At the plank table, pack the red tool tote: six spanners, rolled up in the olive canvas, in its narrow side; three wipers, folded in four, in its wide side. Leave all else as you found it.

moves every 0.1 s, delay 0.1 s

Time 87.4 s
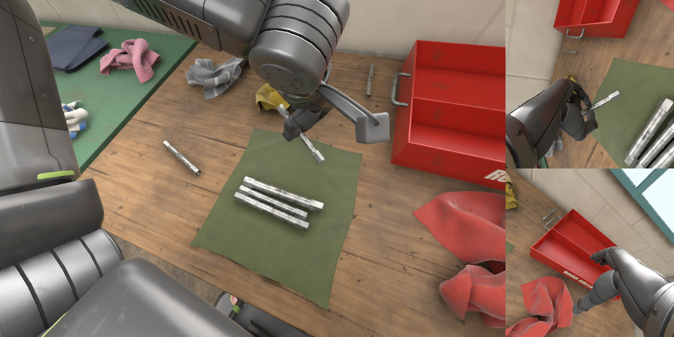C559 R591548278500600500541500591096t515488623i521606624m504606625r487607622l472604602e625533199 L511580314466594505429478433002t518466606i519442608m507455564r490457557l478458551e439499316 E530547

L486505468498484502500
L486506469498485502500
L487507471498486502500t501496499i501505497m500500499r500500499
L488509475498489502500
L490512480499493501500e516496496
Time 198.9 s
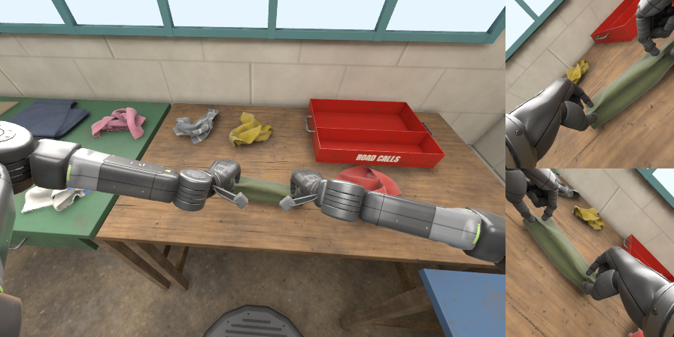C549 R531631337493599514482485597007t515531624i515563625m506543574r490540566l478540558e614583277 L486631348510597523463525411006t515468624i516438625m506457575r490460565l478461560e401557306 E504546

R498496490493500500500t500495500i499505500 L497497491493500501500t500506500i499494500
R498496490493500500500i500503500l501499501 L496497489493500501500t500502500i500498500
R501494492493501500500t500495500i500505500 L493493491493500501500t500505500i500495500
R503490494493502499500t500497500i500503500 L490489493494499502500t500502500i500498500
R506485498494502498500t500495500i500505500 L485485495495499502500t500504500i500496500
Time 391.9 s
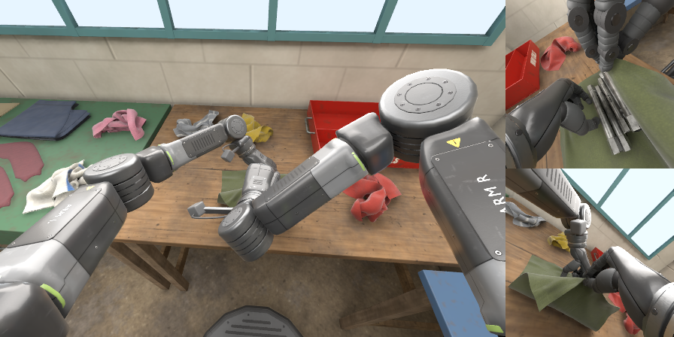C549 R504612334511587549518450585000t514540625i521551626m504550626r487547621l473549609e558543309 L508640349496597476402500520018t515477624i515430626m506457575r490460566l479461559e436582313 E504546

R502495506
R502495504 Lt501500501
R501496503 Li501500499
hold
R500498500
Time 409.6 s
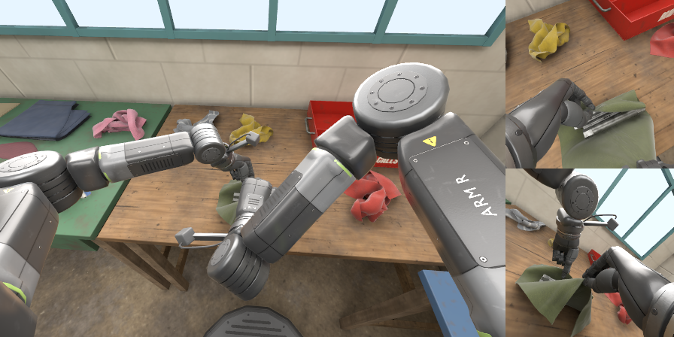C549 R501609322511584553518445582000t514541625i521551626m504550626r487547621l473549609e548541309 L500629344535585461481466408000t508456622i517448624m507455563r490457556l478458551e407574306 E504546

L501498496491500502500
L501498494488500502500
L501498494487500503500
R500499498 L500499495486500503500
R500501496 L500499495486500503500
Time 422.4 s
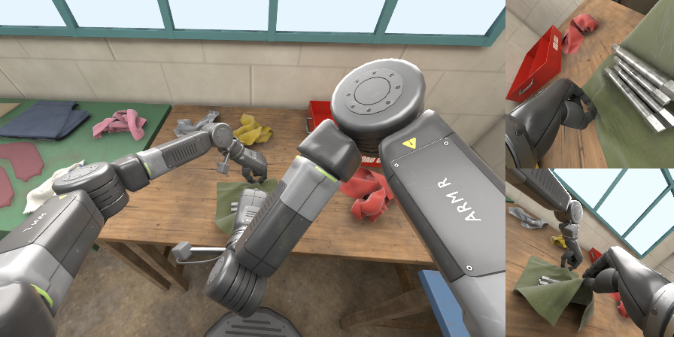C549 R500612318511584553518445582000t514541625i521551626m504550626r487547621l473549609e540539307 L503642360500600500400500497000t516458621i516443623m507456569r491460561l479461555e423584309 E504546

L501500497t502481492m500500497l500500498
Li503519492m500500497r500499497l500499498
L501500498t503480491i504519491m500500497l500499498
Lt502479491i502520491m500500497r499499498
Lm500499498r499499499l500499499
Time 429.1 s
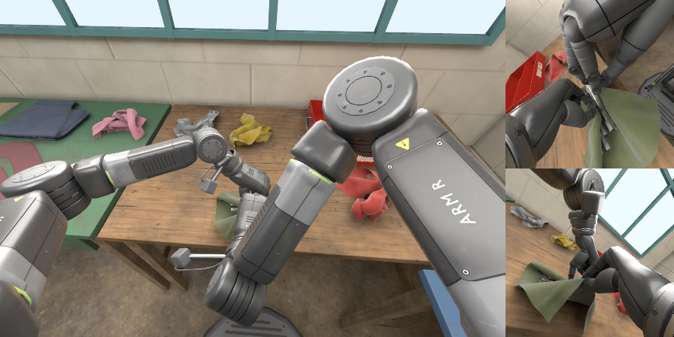C549 R500612315511584553518445582000t514541625i521551626m504550626r487547621l473549609e538538306 L502628327499600491401500511000t513458623i516443624m507455563r490457556l478459551e408579305 E504546

R500498501 L501493506501498500500
R500497503e504500501 L501492509502498500500
R500497503e505504501 L501491511502498500500
R500497503e506503502 L501491511502497500500
R501498503e504501501 L501489511
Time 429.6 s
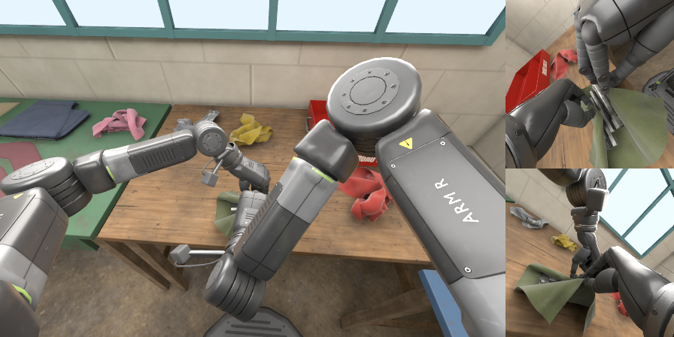C549 R500612317511584553518445582000t514541625i521551626m504550626r487547621l473549609e539539307 L502625332500600493400500508000t513458623i516443624m507455563r490457556l478459551e409578306 E504546

R501499502e504503501 L500491510501498500500
R500497502e504501501 L500489511
R500497502e504501501 L501490510501499500500
R501498502e505504501 L501491510501499500500
R501498502e504502501 L501490511501499500500
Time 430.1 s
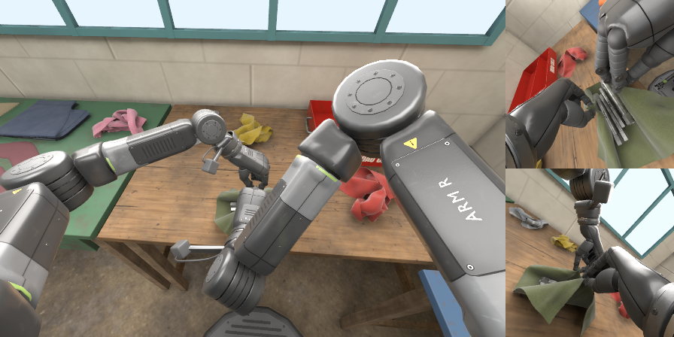C549 R500611318511584553518446582000t514541625i521551626m504550626r487547621l473549609e541539307 L502621338500600495400500505000t513458623i516443624m507455563r490457556l478459551e410575307 E504546

R501498502e504501501 L501490511501499500500
R500499502e504504501 L500492509
R500498504e505504501 L500489510501499500500
R500500504e506505502 L500491509501499500500
R500502506e507509502 L500491509
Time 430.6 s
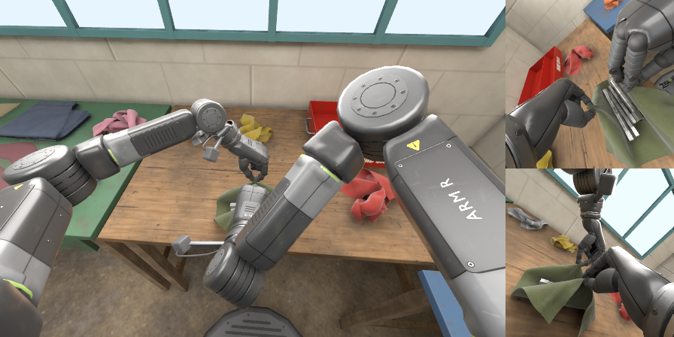C549 R500612321511584553518445582000t514541625i521551626m504550626r487547621l473549609e543541308 L502617344500600496400500503000t513458623i516443624m507455563r490457556l478459551e412573309 E504546

R500503508e507507502 L500491509
R501504508e506509501 L501491508501500500500
R500504507e507509502 L501492507
R500504508e508509502 L500491507
R500504509e506509501 L500492507
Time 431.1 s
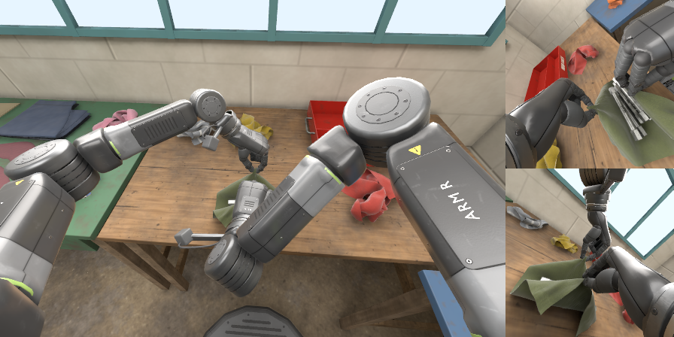C549 R499614325511584553518445582000t514541625i521551626m504550626r487547621l473549609e547545309 L501613349500600497400500503000t513458623i516443624m507455563r490457556l478459551e414571310 E504546

R500504508e506509501 L500491508501500500500
R500504508e507510501 L501492507
R500504508e507510501 L501492507501500500500
R500504508e507508501 L501491507
R500504508e505510500 L500492508
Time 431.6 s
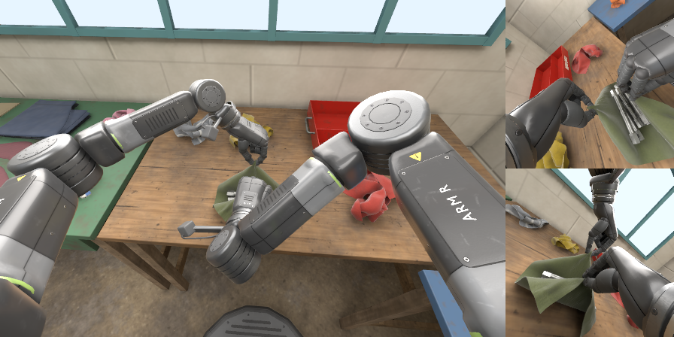C549 R499616330512584553518445582000t514541625i521551626m504550626r487547621l473549609e550550309 L501610353500600498400501503000t513458623i516443624m507455563r490457556l478459551e416569311 E504546

R500504508e506510500 L500492508501500500500
R500504508e506510500 L500492507
R500503507e505510500 L501493506501500500500
R500502505e505510500 L501494505
R500501503e506508500 L501495502
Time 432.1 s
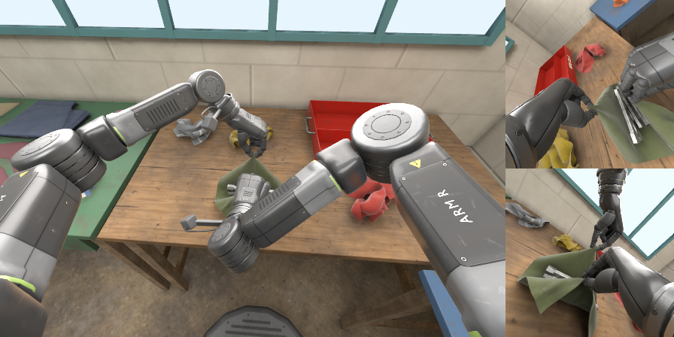C549 R498619334512584553518445582000t514541625i521551626m504550626r487547621l473549609e553555310 L501607358501600500400501503000t513458623i516443624m507455563r490457556l478459551e418567312 E504546

Re504504500
L500497499
hold
hold
hold
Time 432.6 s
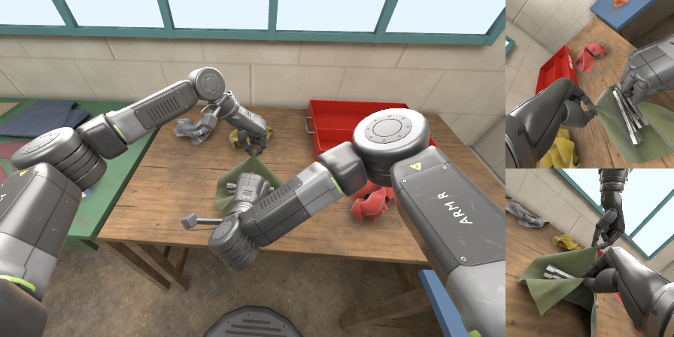C549 R498619335511584553518446582000t514541625i521551626m504550626r487547621l473549609e555557309 L501606358501600500400501503000t513458623i516443624m507455563r490457556l478459551e418567313 E504546

hold
hold
L501498499
hold
hold
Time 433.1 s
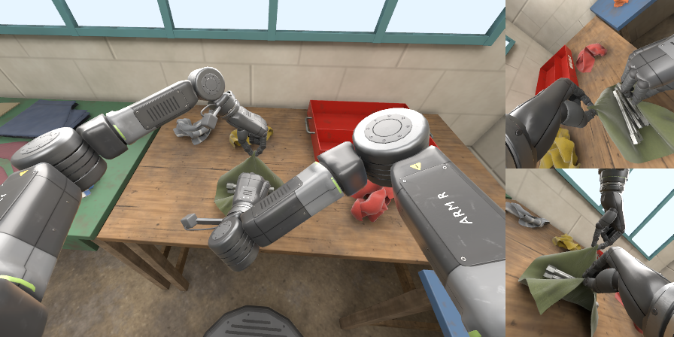C549 R498619335511584553518445582000t514541625i521551626m504550626r487547621l473549609e555557309 L501606358501600500400501503000t513458623i516443624m507455563r490457556l478459551e418567313 E504546

hold
hold
R501499500499500500500 L501499501500500498500
R501499500497500500500 L500500503500500496500
R502498502495500501500 L500502506500499493500
R502498503493500502500e507489500 L500504508500500490500
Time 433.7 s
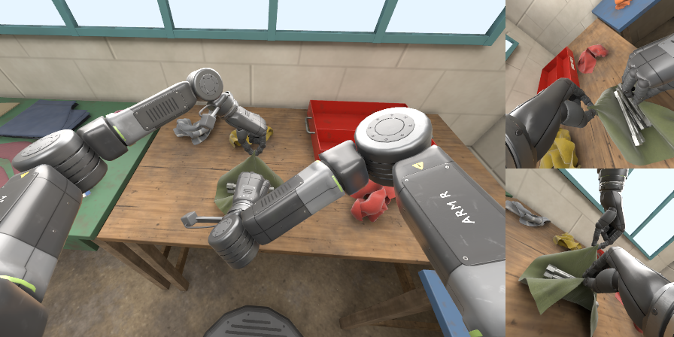C549 R498620335511585551518448583000t514541625i521551626m504550626r487547621l473549609e555557310 L501606359504600500400504503000t513458623i516443624m507455563r490457556l478459551e418568312 E504546

R502498503491500502500e506484500 L500505509500500487500
R501498503490500502500 L499505510500500486500
R502499504490500503500 L499506510500500486500
R502499505489500503500 L500506510500500487500
R503499505488500504500 L501507510500500488500
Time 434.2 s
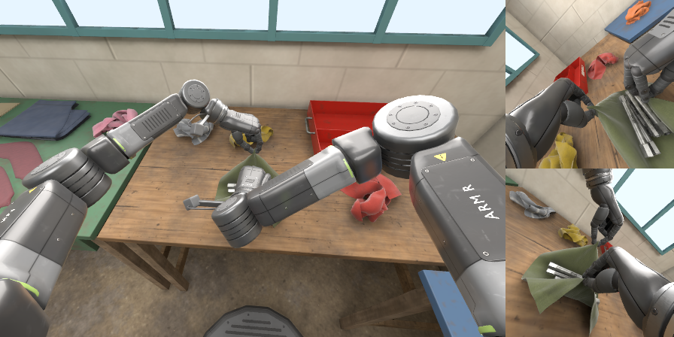C549 R499620337507593536520463591000t514541625i521551626m504550626r487547621l473549609e560552310 L501610365527596499404527502000t513458623i516443624m507455563r490457556l478459551e417576310 E504546

R503499505486500506500 L501507509500500489500
R503500506486499507500e523505497 L500508508500500490500
R503500507485499507500 L500508508500500490500
R504501507485499507500 L500508508500500490500
R504501508485500507500 L500507507500500491500
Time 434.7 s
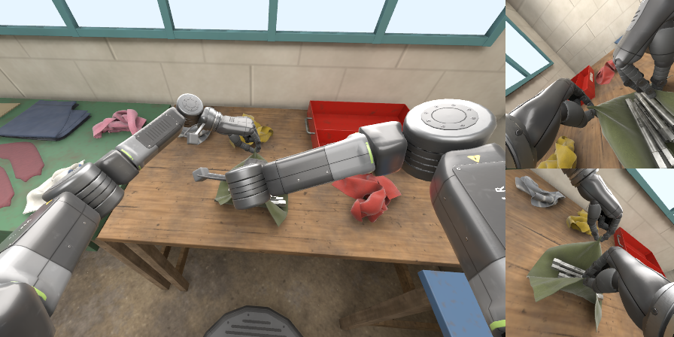C549 R499621340497599511521490597000t514541625i521551626m504550626r487547621l473549609e570552308 L502615370546589498411546502000t513457623i516443624m507455563r490457556l478459551e420584308 E504546

R503502508485500508500 L500505505500500494500
R503502508485501508500 L501502503500500496500
R504503509485501509500
R504504510485501509500 L501499499
R504505510485501509500
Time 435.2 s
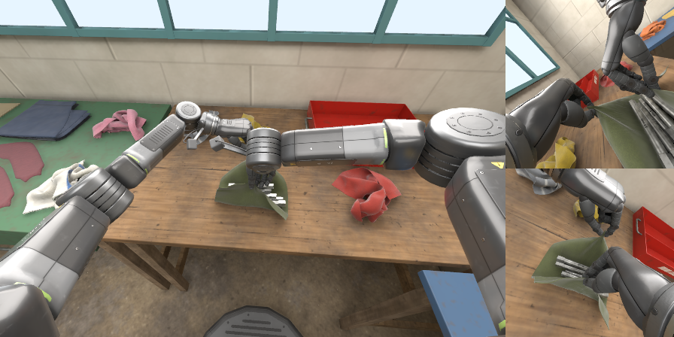C549 R500623344482597484522520596000t514541625i521551626m504550626r487547621l473549609e578555306 L502617372553585498415553502000t513457622i516443624m507455563r490457556l478459551e424588308 E504546

R504505510486501509500
R504505509486502509500 L500499499
R504506509485502508500
R503507509485501506500
R502506508487501505500
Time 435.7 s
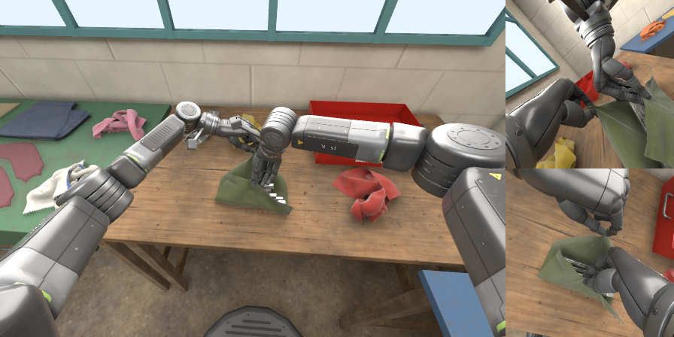C549 R501626348467585460519548586000t514541625i521551626m504550626r487547621l473549609e581561305 L502617372553585498415553502000t513457622i516443624m507455563r490457556l478459551e424588308 E504546

R502505505490501504500
R502502503493501503500
R501501501
hold
hold
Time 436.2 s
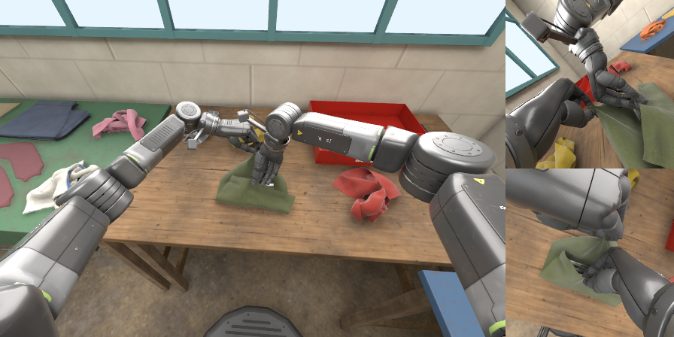C549 R502628350462577449517560578000t514541625i521551626m504550626r487547621l473549609e578565306 L502617372553585498415553502000t513457622i516443624m507455563r490457556l478459551e423588307 E504546

hold
hold
hold
hold
hold
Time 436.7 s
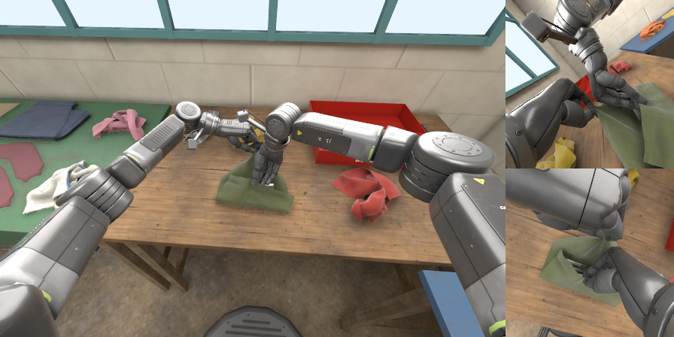C549 R502628350462577449517560578000t514541625i521551626m504550626r487547621l473549609e578565306 L502617372553585498415553502000t513457622i516443624m507455563r490457556l478459551e424588308 E504546

hold
hold
hold
hold
hold
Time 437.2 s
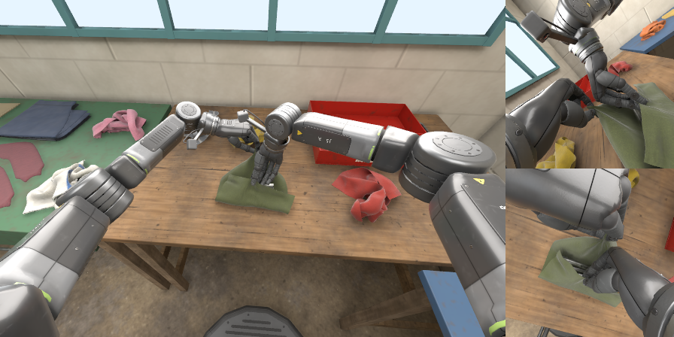C549 R502628350462577449517560578000t514541625i521551626m504550626r487547621l473549609e578565306 L502617372553585498415553502000t513457622i516443624m507455563r490457556l478459551e424588308 E504546

hold
hold
hold
hold
hold
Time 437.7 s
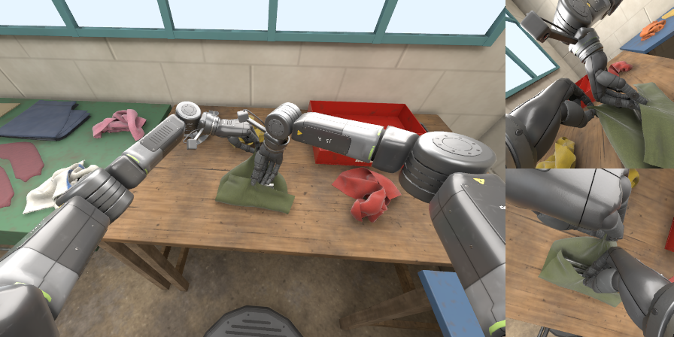C549 R502628350462577449517560578000t514541625i521551626m504550626r487547621l473549609e578565306 L502617372553585498415553502000t513457622i516443624m507455563r490457556l478459551e424588308 E504546

hold
R501498499502500499500
R500498498505500498500 L500498498
R500498497509499496500 L500497498
R499498496513499494500 L500497498
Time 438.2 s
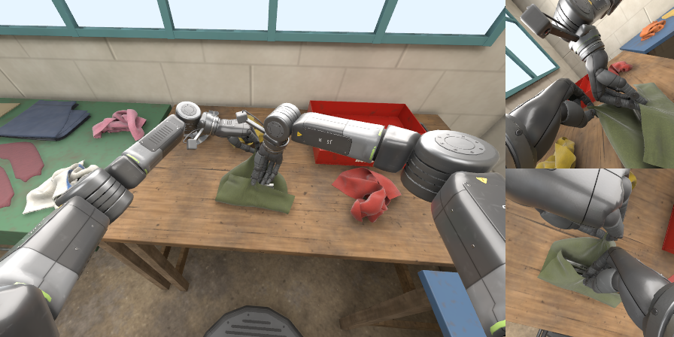C549 R502628350464580453518556581000t514541625i521551626m504550626r487547621l473549609e578564306 L502617372553585498415553502000t513457622i516443624m507455563r490457556l478459551e423588307 E504546

R499497496515499493500 L500497498
R499497495516498493500 L500497498
R499498495516498492500 L500497498
R499498495516498492500 L500497497
R499498495516499493500 L500496496
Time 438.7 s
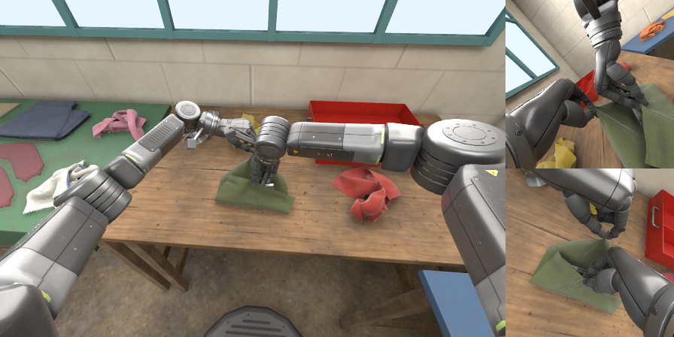C549 R501628349477594476521529593000t514541625i521551626m504550626r487547621l473549609e579559306 L502616372553585498415553502000t513457622i516443624m507455563r490457556l478459551e423588307 E504546

R499498495515499493500 L500495496500500501500
R499498495514499493500 L500493494500500502500
R498499495514500493500 L500491493500500503500
R499499495513500493500 L500490492500500504500e490492501
R499499496513500492500 L500490491501500505500
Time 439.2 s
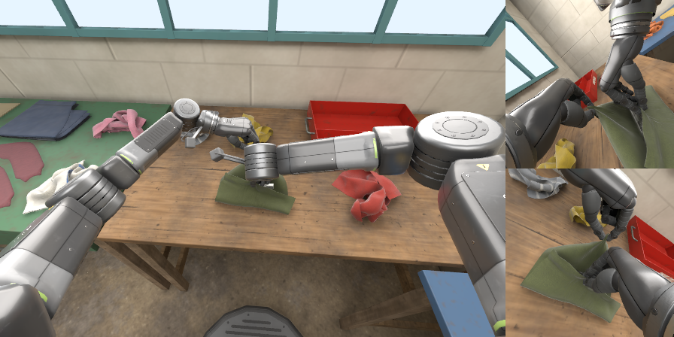C549 R501627348490599501522501598000t514541625i521551626m504550626r487547621l473549609e576556307 L502614369550587498413550502000t513457622i516443624m507455563r490457556l478459551e420587307 E504546

R499498496513500493500 L501490491501500505500
R499498496512500494500 L501490491500500504500
R499499496511500495500 L501491492500500505500
R500500496509501496500 L501492492500500506500
R500500496508501496500 L501492492500500506500
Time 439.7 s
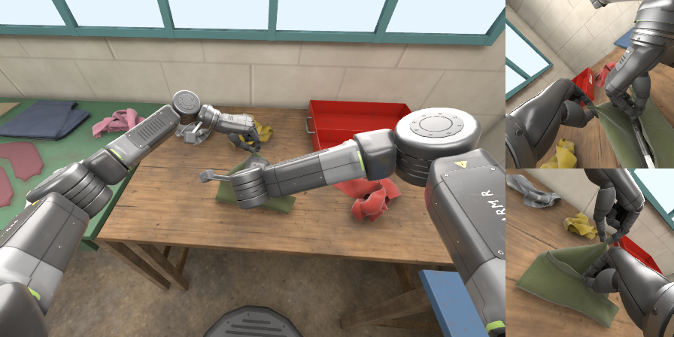C549 R501627348501597523521478595000t514541625i521551626m504550626r487547621l473549609e569556308 L501610365542591499409542502000t513457623i516443624m507455563r490457556l478459551e415583307 E504546

R500499497507500497500 L500493492500500507500
R500499496506500497500 L501493491500500507500
R500499497506501498500 L501493491500500507500
R500499497507501498500 L501493492500500507500
R500499497506500498500 L501493493500500506500
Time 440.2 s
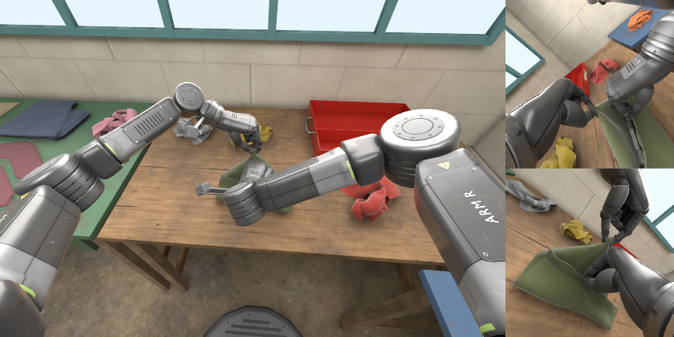C549 R500627347506594534520465592000t514541625i521551626m504550626r487547621l473549609e565557309 L501607361531595499405531502000t513458623i516443624m507455563r490457556l478459551e413578308 E504546

R500499497505500498500 L501495494500500505500
L501496495500500503500
hold
R501499499501500500500
hold
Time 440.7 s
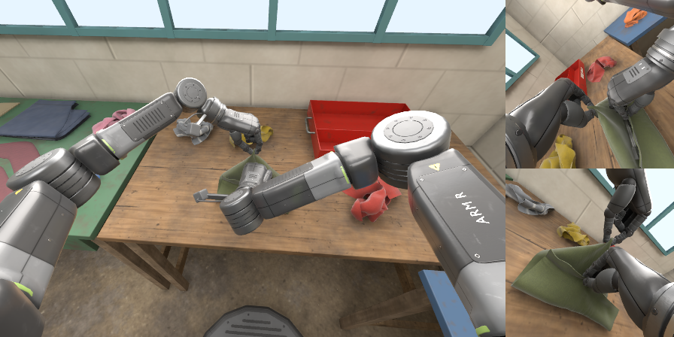C549 R500627346509591539520460589000t514541625i521551626m504550626r487547621l473549609e562558309 L501606359525597499403525502000t513458623i516443624m507455563r490457556l478459551e413575308 E504546

hold
hold
hold
hold
hold
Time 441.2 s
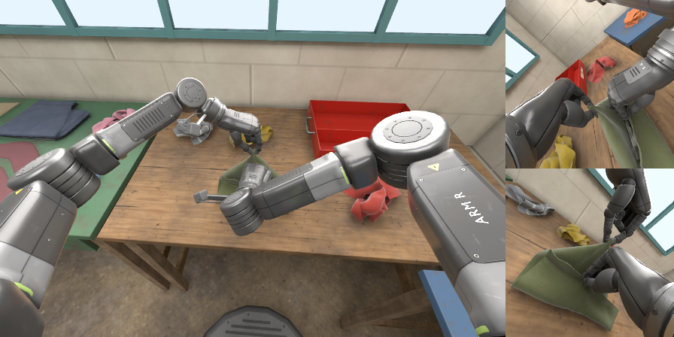C549 R500627346509591540519459589000t514541625i521551626m504550626r487547621l473549609e562558309 L501606359525597499403525502000t513458623i516443624m507455563r490457556l478459551e413575308 E504546

hold
hold
hold
hold
hold
hold
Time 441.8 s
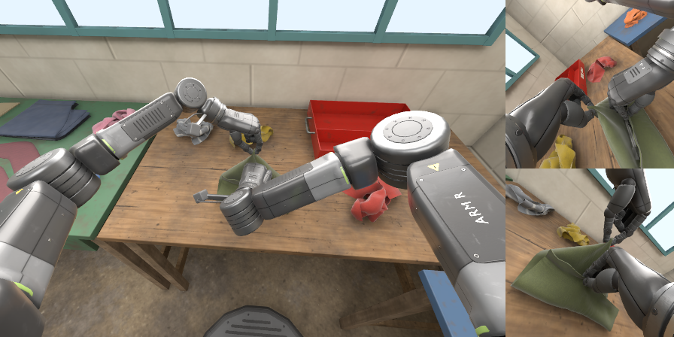C549 R500627346509591540519459589000t514541625i521551626m504550626r487547621l473549609e562558309 L501606359525597499403525502000t513458623i516443624m507455563r490457556l478459551e413575308 E504546

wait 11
R501499499501500500500t503525489
R501499500502500500500t502518493i499490496m501495497r500502500l500502500
R501500500503500499500t501503497i500504500m500504498r500508500l499507500
R502499500504500499500t501501499i500501500m500502499r500505500l500505500
R502499500505500499500t501496499i500511501m500508500r500509500l500507500
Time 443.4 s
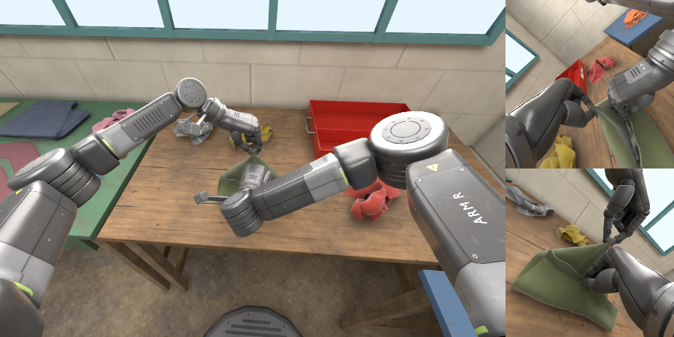C549 R500627347509590542519457588000t514539625i521550625m504551626r487550621l473551609e561558309 L501606359525597499403525502000t513458623i516443624m507455563r490457556l478459551e413575308 E504546

R501499501505500499500t502500500i500510501m500504501r500503500l500503500
R501499501506500499500t502494500i500512498m500507500r500507500l500507500
R501499501506500499500t500498500i500501499m500501500r500502500l500503500
R502499502507500498500t500494500i500503499m500506500r500507500l500508500
R502498502508500498500t500497500i500500501m500503500r500503500l500504500
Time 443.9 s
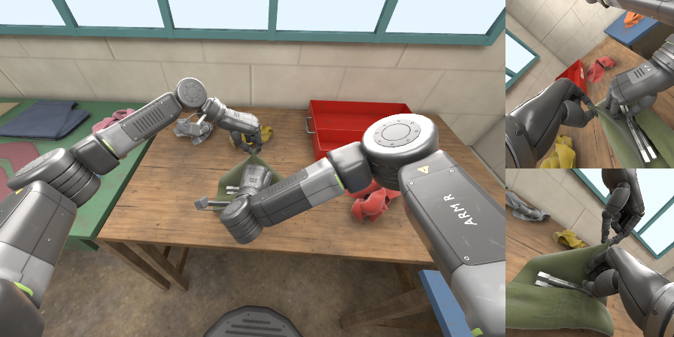C549 R501627348511586550518448584011t515534624i521562625m504559625r487559621l473560609e559560309 L501606359525597499403525502000t513458623i516443624m507455563r490457556l478459551e413575308 E504546

R501498502507500499500t500493500i500506500m500507500r500507500l500507500
R501499501505500500500m500506500e493499500
R501499500m500506500
hold
Rm500503500
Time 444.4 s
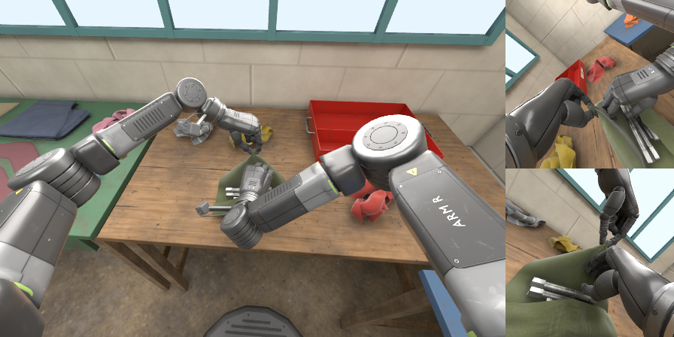C549 R501627349513580559517440578024t515528624i521566625m504566625r487566621l473568609e556560309 L501606359525597499403525502000t513458623i516443624m507455563r490457556l478459551e413575308 E504546

hold
Rm501501500
hold
Rt500501500i500499500m500498500r500499500
R501497496t500505499i500498500m499500500r500496500l500496500
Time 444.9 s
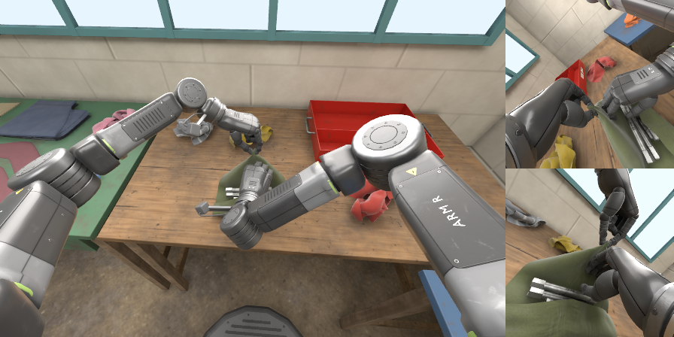C549 R501627349513580559517440578025t515527624i521566625m504568625r487567621l473568609e556560309 L501606359525597499403525502000t513458623i516443624m507455563r490457556l478459551e413575309 E504546

R500496492499500500500t500501500i500500501r500498500l500499500
R498494487498500500500t500502500i500498500m500496500r500498500l500498500
R496494482497499500500t500504499i500497499m500499500r500497500l500497500
R492496478496499501500t500499500i500498499r500499500l500498500e499507499
R490501475495498501500t500503500i500495500m500496500r500495500l500495500e500513499
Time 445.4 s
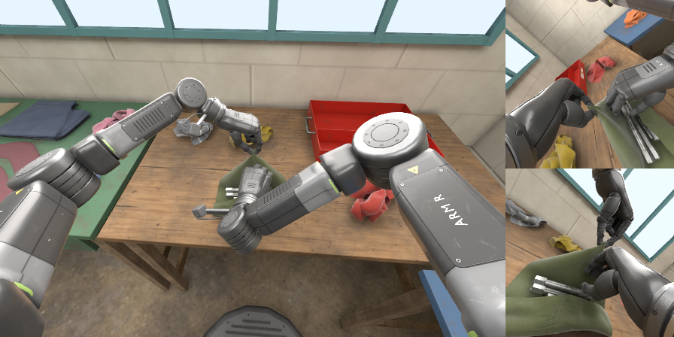C549 R500625345512581557517442580019t515531624i521564625m504565625r487563621l473565609e556559309 L501606359525597499403525502000t513458623i516443624m507455563r490457556l478459551e413575308 E504546

R488504473494497501500i500497501e500522497
R486507472494497501500i500496500r500495500l500495500e498522497
R487508474495497501500t500503500i500496500m500496500e495520496
R488510476495497501500t500503501i500496500m500496501e494518496
R490513481495498501500t500503500m500496500
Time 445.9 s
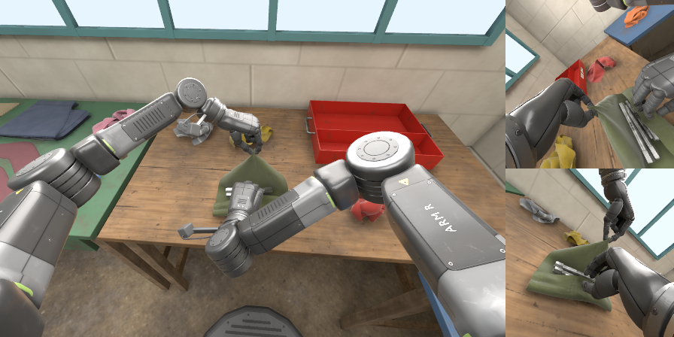C549 R493628331509587549514450586011t515534624i521558625m504560625r487557621l473559609e555568308 L501606359525597499403525502000t513458623i516443624m507455563r490457556l478459551e413575309 E504546

R493516486496499501500t500503499i500497499m500499499
R496518489497500501500t500509497i500495498m500497499
R497516491498500501500t499500500i500500499m500501500
R498512493498500500500t500504499i500498500m500499500
R499507497t501510497i499495499m500498499
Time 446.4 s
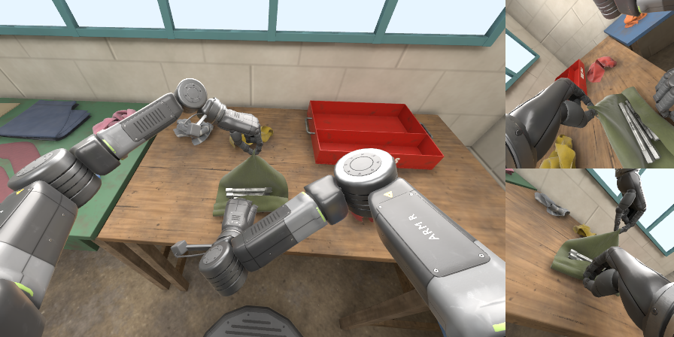C549 R489636324506590543513456589000t515540623i521553624m504556625r487557621l473559609e551576306 L501606360525597499403525502000t513458623i516443624m507455563r490457556l478459551e413575309 E504546

R500503501t502516494i499492497m500496498
R501500504t500495502i500503501m500500501
R502499507t500494503
R503499510t500494502
R503498510
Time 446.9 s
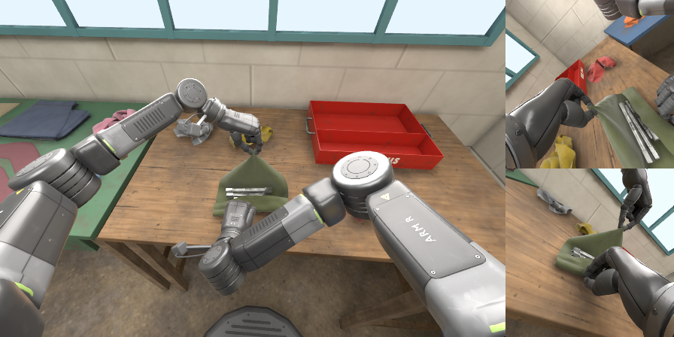C549 R489639325507590542513457589000t515540624i521555625m504555625r487557621l473559609e551576306 L501606360525597499403525502000t513458623i516443624m507455563r490457556l478459551e413575309 E504546

R502496509
R502495508
R502494507
R502494507e506499501
R501494506
